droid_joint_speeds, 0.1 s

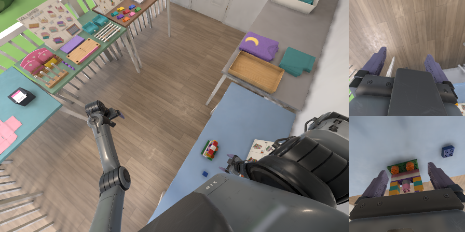R joints -22 69 -92 118 46 -34 39, -15 -300 881, 24 8 -97, -32 95 0, 94. L joints 32 -3 -4 61 -3 -93 8, 607 188 980, 0 0 -100, 0 -100 0, 94. Torso joints 706. Base. Camera 205 -28 1731, 27 -17 -95, -53 -85 0

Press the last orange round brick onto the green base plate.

done
